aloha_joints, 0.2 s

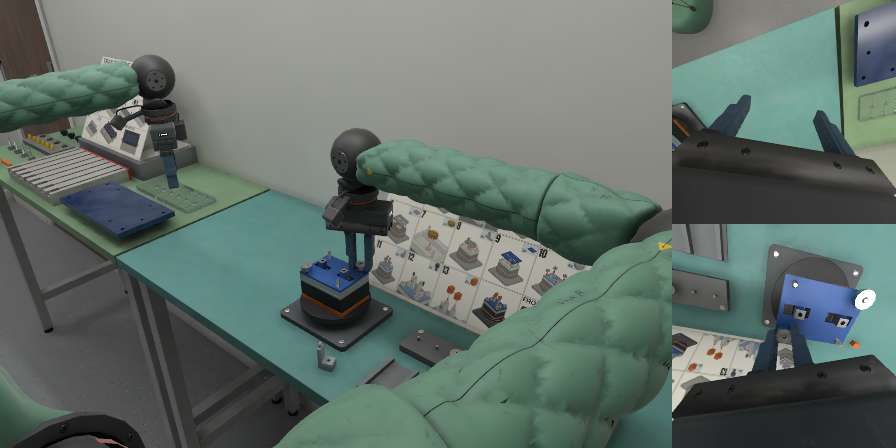R joints 90 29 -91 102 -90 89 -117, 755 -8 970, 0 0 -100, -16 99 0, 19. L joints 103 63 -97 98 96 -93 -10, 785 459 1063, 0 0 -100, 71 71 0, 88. Torso joints 640. Camera 6 -389 1487, 77 44 -46, 47 -88 -5
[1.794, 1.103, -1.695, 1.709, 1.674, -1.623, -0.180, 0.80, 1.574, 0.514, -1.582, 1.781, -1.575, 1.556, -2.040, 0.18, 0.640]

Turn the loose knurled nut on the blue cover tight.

[1.793, 1.103, -1.696, 1.709, 1.674, -1.622, -0.180, 0.80, 1.576, 0.513, -1.588, 1.779, -1.572, 1.551, -1.561, 0.00, 0.641]
